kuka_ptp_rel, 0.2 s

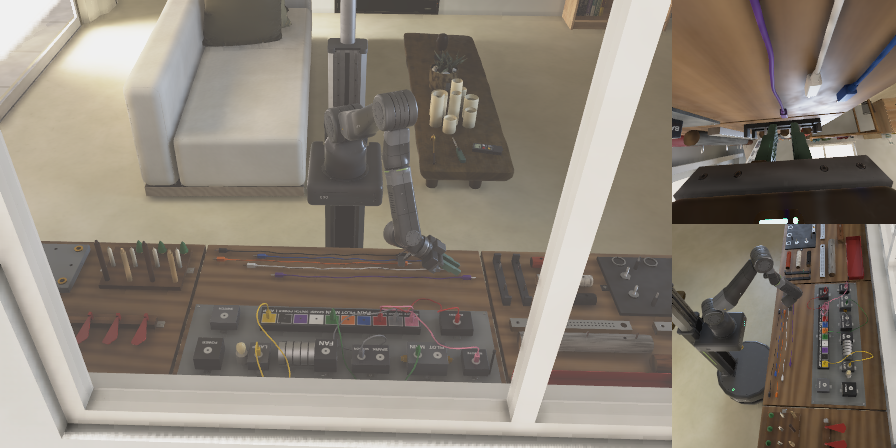R joints -22 63 86 89 49 39, 481 347 44, 2 82 -58, -100 2 0, 19. Torso joints 524. Base. Camera 1991 12 1422, -78 -2 -63, -3 100 0

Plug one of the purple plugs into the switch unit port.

PTP_REL {A1 -2.50, A2 1.66, A3 -2.34, A4 1.01, A5 -1.04, A6 1.08}
